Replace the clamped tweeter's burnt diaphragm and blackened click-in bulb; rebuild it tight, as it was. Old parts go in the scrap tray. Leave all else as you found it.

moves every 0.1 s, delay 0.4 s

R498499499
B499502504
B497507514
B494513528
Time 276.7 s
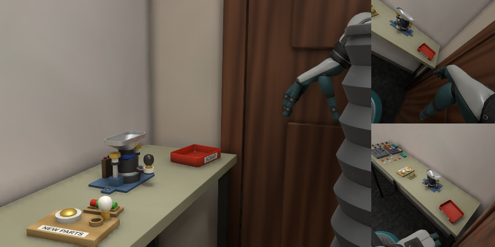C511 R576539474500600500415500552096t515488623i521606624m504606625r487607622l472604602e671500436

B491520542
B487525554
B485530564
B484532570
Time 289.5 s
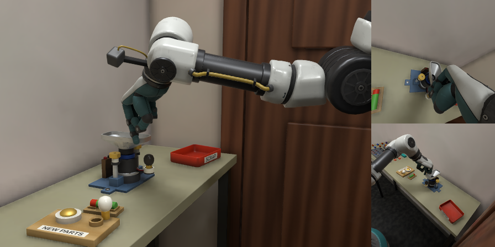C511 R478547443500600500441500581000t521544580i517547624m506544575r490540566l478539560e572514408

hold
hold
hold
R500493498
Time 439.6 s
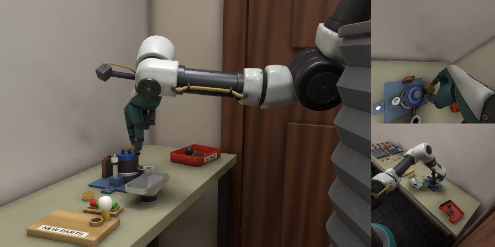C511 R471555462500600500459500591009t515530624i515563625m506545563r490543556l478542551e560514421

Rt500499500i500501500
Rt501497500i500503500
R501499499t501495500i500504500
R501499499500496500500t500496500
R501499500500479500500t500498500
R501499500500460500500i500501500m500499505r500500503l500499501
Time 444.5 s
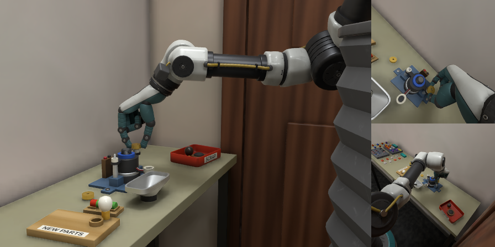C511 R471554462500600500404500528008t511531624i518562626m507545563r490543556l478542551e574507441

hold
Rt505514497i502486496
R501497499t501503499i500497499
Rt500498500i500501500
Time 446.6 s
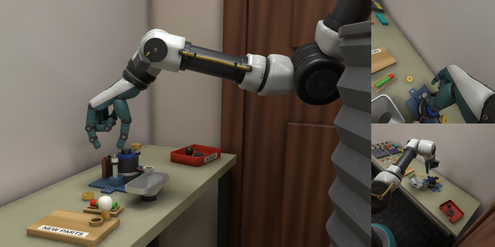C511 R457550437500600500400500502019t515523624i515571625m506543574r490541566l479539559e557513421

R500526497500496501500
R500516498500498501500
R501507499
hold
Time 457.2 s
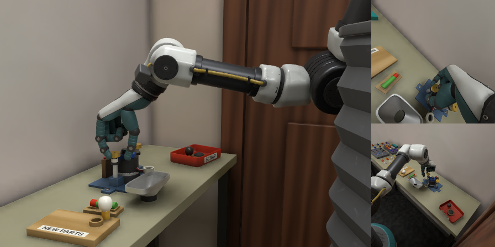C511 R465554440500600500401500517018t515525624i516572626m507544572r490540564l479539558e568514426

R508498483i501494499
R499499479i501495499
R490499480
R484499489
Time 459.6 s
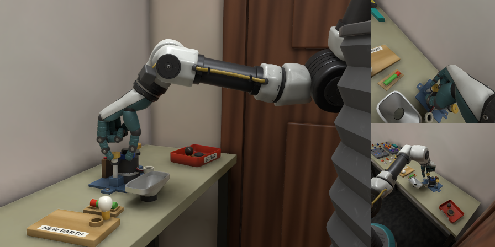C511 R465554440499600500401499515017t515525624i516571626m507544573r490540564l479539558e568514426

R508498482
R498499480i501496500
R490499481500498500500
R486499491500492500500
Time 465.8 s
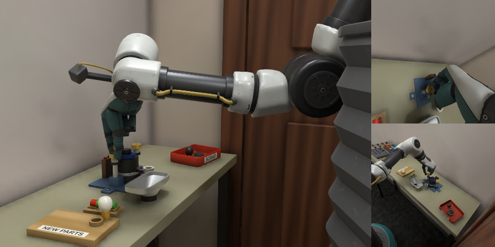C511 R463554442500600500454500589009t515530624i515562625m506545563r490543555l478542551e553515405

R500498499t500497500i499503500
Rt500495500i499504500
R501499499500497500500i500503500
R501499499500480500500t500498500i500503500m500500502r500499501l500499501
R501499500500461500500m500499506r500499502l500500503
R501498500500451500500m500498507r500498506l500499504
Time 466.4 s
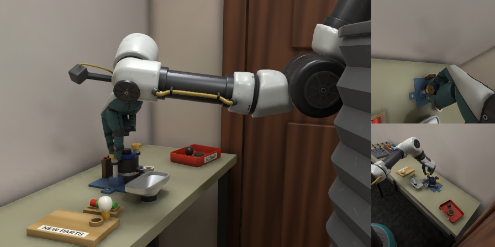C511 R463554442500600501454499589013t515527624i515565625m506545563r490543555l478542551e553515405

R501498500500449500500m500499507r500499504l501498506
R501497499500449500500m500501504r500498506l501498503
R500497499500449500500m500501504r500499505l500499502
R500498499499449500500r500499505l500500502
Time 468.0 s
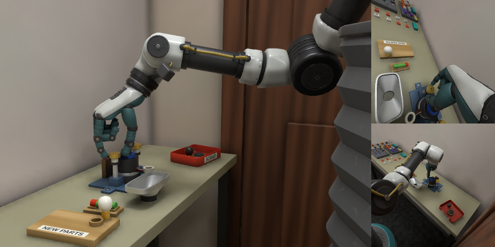C511 R463554442500600500407500464014t515526624i515566626m507544575r490540566l479539560e562508435

Rt501508498i502487497m500500498r500500499l500500498
Rt502515495i503480494m500500497r500500497
Rt502519494i504477492m500500497l501500497
Ri504479492m500500497r500500497
Rt502519494i503479492m500500497r500500497l501501497
Rm500500497r500500497
Rm500500497r500500497l500500498
R501498499500501500500m500500497r500500497l500500498
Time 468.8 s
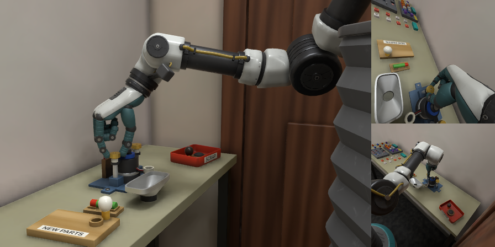C511 R462554442500600500407500464008t515530624i517562625m507544571r490540563l479539557e562508435

R501498499500509500500
R502498499500518500500m500500497r500501498l500501498
R502498499500523500500
R501498499500524500500t504519494m500500497r500501498
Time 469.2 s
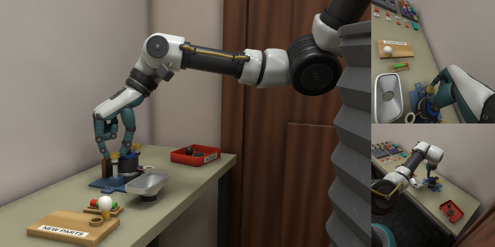C511 R462554442500600500406500465009t515530624i515562625m507544568r490540560l479539554e562508435

R501498499501524500500
R501498499501525500500t507519494m500501498r499501499l500501499
R501498499501525500500
R501498499500524500500
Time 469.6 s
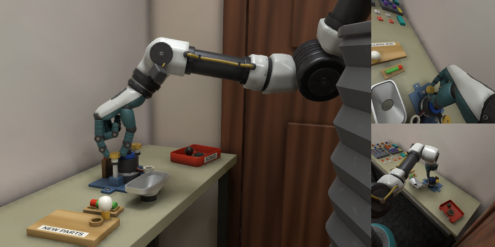C511 R463555442500600500400500493008t512530624i515562625m507544565r490541557l479540552e565512430

R501498498500518500500t509519494i504480493r500502499
R501498497500512500500
R501498497500509500500
R501498497500508500500
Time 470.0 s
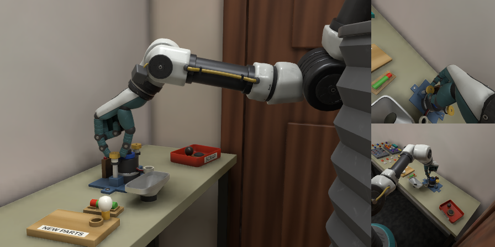C511 R463554443500600500404500528008t511531624i515562625m507545563r490542556l478541551e565515422

R501498497500508500500t511518494
R500498496500509500500
R501498499500499500500
Rt512519494
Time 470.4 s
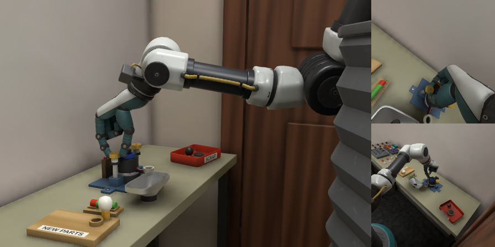C511 R463554443500600501409499542007t511531623i518562625m507545563r490543556l478541551e564516418

hold
hold
Rt512519494
Rt510515495i500483494
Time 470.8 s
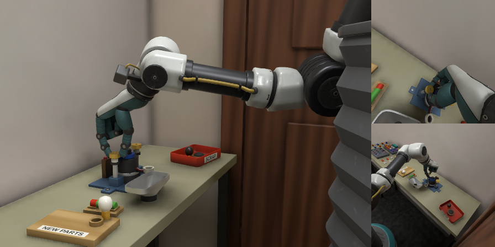C511 R463554443500600501410499544007t512531624i518562625m507545563r490543556l478541551e564516418

Rt504506498i500494498
R500497497499500499500t499499500i500501500
Rt499497500i501503500
Rt500495500i501504500
Rt502493501i500507500m500499505r500499502l501498502
R500498499t503495501i499506500m500498507r500498506l500498505
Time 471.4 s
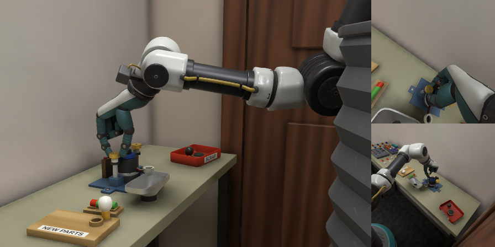C511 R463554443500600501410499544008t513531623i517562625m507545563r490543556l478541551e563516418

R501494500i498503500m499499508r500498504l501498505
R501489500m499500506r500497504l500499503
R501485500m500500505r500498504l500500502
R500485499i499500500m500500502l500500502
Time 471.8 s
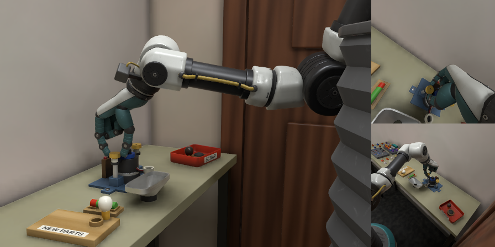C511 R463554442500600500410500544017t513525624i518569626m507544565r490542557l479540552e563516418

R500490499m500500502
R500495499r500501502l501500502
hold
Rl500500502
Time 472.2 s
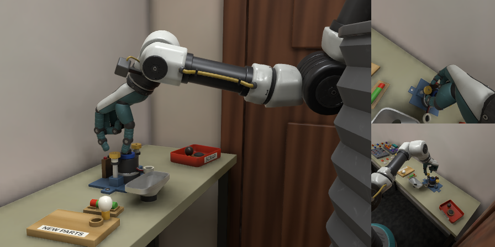C511 R463550443500600500410500544019t515523625i516570626m506543573r490539563l478539557e563515419

Rl500500501
Rr500500501
hold
hold
hold
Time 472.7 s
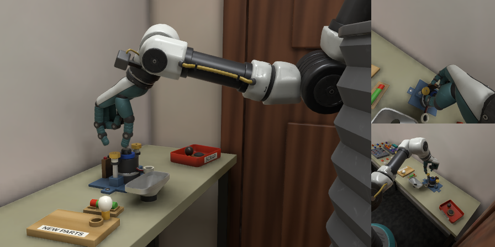C511 R463549443501600500410500544019t515523625i515570626m506543574r490540566l479539560e562515419

Ri500501500
R500498499t500493501i501509501m499501508
Rt500481502i502520502m499508530
Rt500471500i505529500m498535547
Rt501472497i506525497m500555541
Ri504515497m501552522
Ri504507498m501533504
Rm501514499
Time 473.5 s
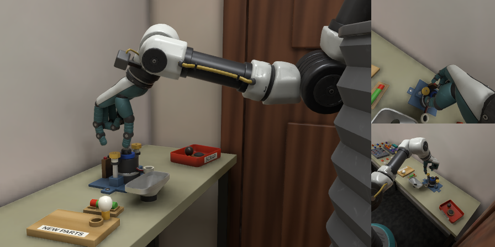C511 R463548443501600500410500544039t514511626i517585628m505545593r490540566l479539560e562515419

hold
hold
hold
hold
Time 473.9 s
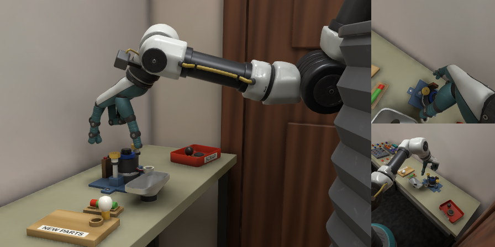C511 R463548443501600500410500544096t515489623i523605625m506603626r490540566l479539560e562515419

R501499493500496500500t500504501i500498501m500497500
R501499485500490500500t500517501i500488501m500487500
R502499471500482500500
R503499459500475501500t500514500i500488500m500487500
R504501451500471501500t500513500i500489499m500487500
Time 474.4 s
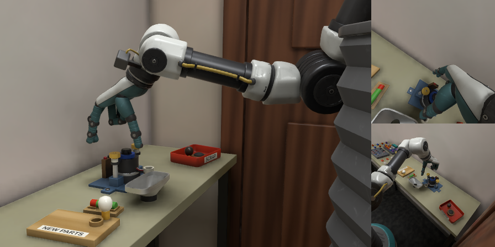C511 R463548443501600500410500543096t515488623i524606624m506606625r490540566l479539560e562515419

R504503449500468500500t499515500i500488500m500488500
R504506448499467500500t500516500i500488500m500488500
R503509448499467500500t500511500i500487500m500488500
R503511452500469500500t500502500i500488500m500488500
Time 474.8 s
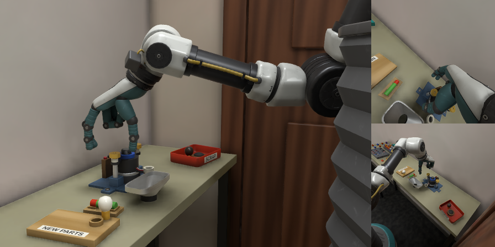C511 R464549430500600500401500516071t516506624i524592625m506591625r490540566l479539560e565518414

R503511456500471500500t500501500i500495500m500496500
R502508467499478500500t500501500i500496500m500496500
R501505479499486500500
R501502490500494500500r500500499
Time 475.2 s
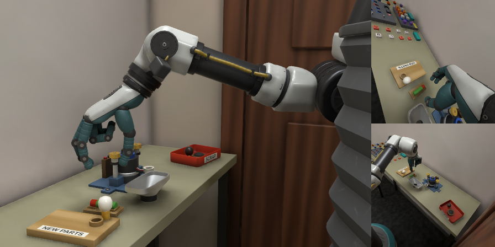C511 R465552409500600500404500470039t515522624i524576625m506575625r490540566l479539560e564519405

R501500496500498500500t500508498i499495499m500495499r500501498l500500498
Rt500503500i500499500m500499500r500500499l501500500
Rt501510498i500495499m500496499r500500498l500500498
Rt500497501i501502501m500502501r500500501l500500501
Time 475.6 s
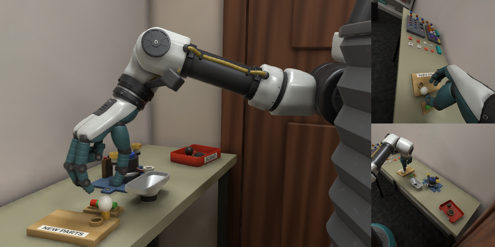C511 R466556397500600500416500445032t515523624i524570625m506570625r490540566l479539560e562519400

Rl500500501
hold
Ri500501500
hold
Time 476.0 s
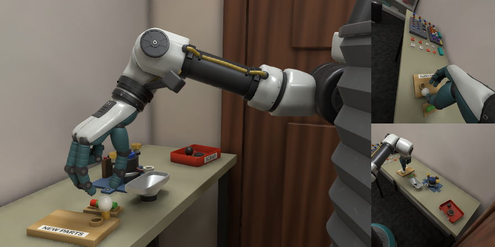C511 R466556396500600500417500445022t516530623i524567625m506567624r490540564l479539558e562519400

R502500499
R503503499
R504508499
R503513499
R502514499
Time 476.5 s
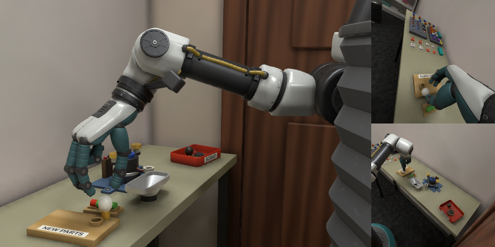C511 R466556397500600500417500445030t515525624i524569625m506569625r490540566l479539560e562519400

R501510499
R500506499
hold
hold
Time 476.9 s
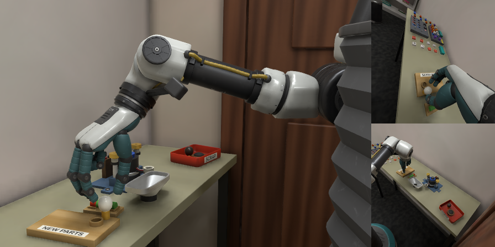C511 R467560397500600500417500445030t515525624i524569625m506569625r490540566l479539560e563519400

hold
Rt500505500i500495500m500495500
hold
Rt500505500i500494500m500495500
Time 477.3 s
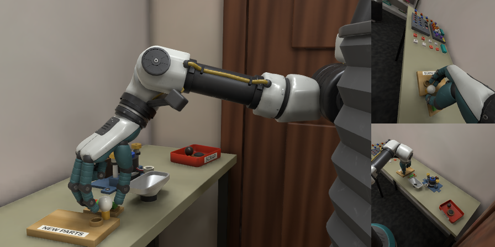C511 R467563397500600500417500445030t515525624i524569625m506569625r490540566l479539560e564519400

Rt500504500i500494500m500494500
Rt500504500i500494500m500495500
Rt500499500i500499500m500494500
Rt500506498i499497499m500498498l500500499
Rt501514496i498494498m500495497r500500497l500500498
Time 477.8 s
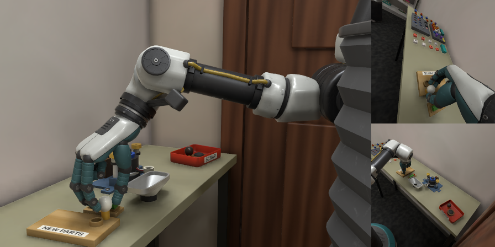C511 R467563397500600500417500445020t515529624i524564626m506564626r490540566l479539560e564519400

Rt502518494i498493497m500495496l501500497
Rt501513496i499494498m500495498r500500497
Rt501513497i499493498m500494498r500500497l501501497
Rt501513497i499492498m500493498
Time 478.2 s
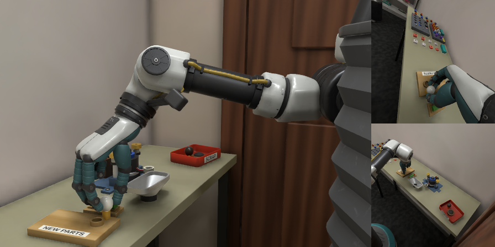C511 R467563396500600500417500445017t515529624i524561626m506561626r490540566l479539559e564519400

Rr500500497l500500498
Rt501514496m500493497r500500497l500500498
R501496499l500500498
R501493499t501515495r500501497l500501498
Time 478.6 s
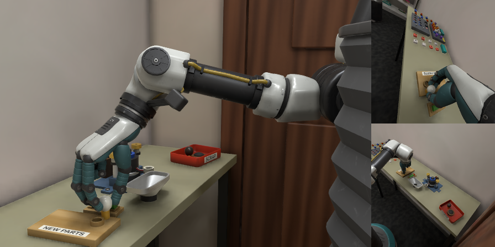C511 R467563397500600500417500445016t515531624i524562626m506562625r490540562l479539556e564519400

R501489499m499492497l500501498
R500487499t501516495i499492497
R501484505500501500500r499501499l500501499
R504481515500502500500i498491497l500501499
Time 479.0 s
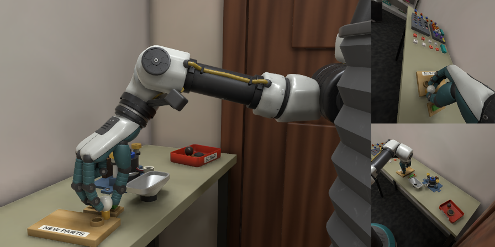C511 R467562396500600500417500445016t515531624i524561626m506561625r491540559l479540553e564519400

R509481529500503500500
R513485543500504500500t502517494m500491496r500501499
R515489552500505500500
R516490555500505500500r500501499
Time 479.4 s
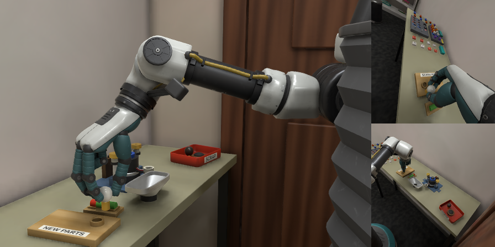C511 R467557398500600500416500446015t515531624i524561625m506561625r490542557l478541551e564519403

R516491555500505500500i499490497
R515491554500505500500
R514494550500505500500
R513500544500505500500
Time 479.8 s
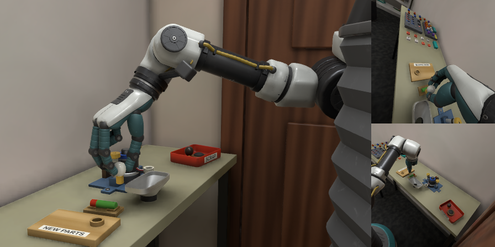C511 R472552417500600500413500451015t515531624i524561625m506561625r490542556l478542551e571515426

R510506533
R505510519501502500500
R502509507
R501505500
